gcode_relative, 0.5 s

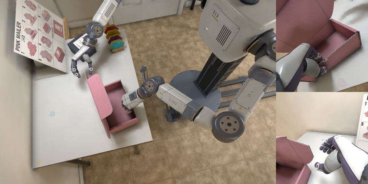R 742 -203 934, 20 73 -66, 98 -16 11, 43, tips 15 18 124, 21 75 125, 4 76 126, -12 76 121, -27 79 109. L 610 24 853, 7 -2 -100, -97 22 -7, 3, tips 15 -32 124, 21 -50 125, 4 -50 123, -13 -48 121, -28 -52 109. Camera 717 344 1761, -18 -36 -92, -87 49 -2

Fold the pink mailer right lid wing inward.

T1 G91 G1 X-0.1 Y0.0 Z0.0
T2 G91 G1 X2.6 Y-9.8 Z-13.8 A1.0 B3.7 C-0.1 S43.1
T2 M100 (thumb) -0.1 12.8 0.1
T2 M100 (index) -0.2 -19.3 -1.6
T2 M100 (middle) -0.2 -22.9 1.4
T2 M100 (ring) 0.1 -26.0 0.6
T2 M100 (little) 0.0 -23.8 0.0
